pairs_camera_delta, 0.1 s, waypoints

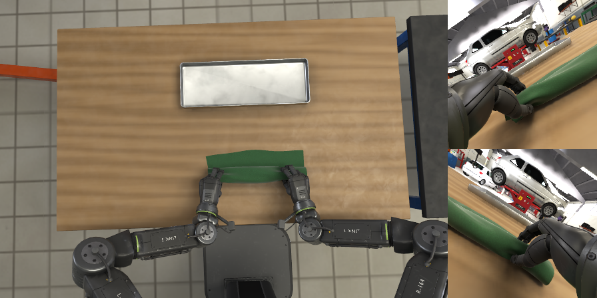R 195 83 1050, -23 -35 91, -3 -93 -37, 26, tips 13 19 105, 21 57 106, 6 57 106, -8 34 55, -18 33 50. L -13 91 1053, 22 -36 91, 3 93 37, 22, tips 13 -21 105, 20 -56 106, 5 -56 106, -9 -36 47, -18 -35 43. Base. Camera 1939, -1 -8 -100

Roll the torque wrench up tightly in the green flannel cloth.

R: position x=+0 y=+0 z=+3 rotation rx=-0.1 ry=+0.0 rz=+0.0 grip=-15 thumb thumb_x=+1 thumb_y=+20 thumb_z=-7 index index_x=-2 index_y=-12 index_z=-4 middle middle_x=-1 middle_y=-11 middle_z=-5 ring ring_x=+0 ring_y=+0 ring_z=-2 little little_x=+0 little_y=+0 little_z=-1 | L: position x=+0 y=-1 z=+0 rotation rx=+0.0 ry=-0.1 rz=+0.0 grip=-14 thumb thumb_x=+1 thumb_y=-23 thumb_z=-7 index index_x=-2 index_y=+13 index_z=-4 middle middle_x=-1 middle_y=+10 middle_z=-4 ring ring_x=+0 ring_y=+1 ring_z=+0 little little_x=+0 little_y=+0 little_z=+0 | base forward=+0 left=+0 turn_left=+0.0
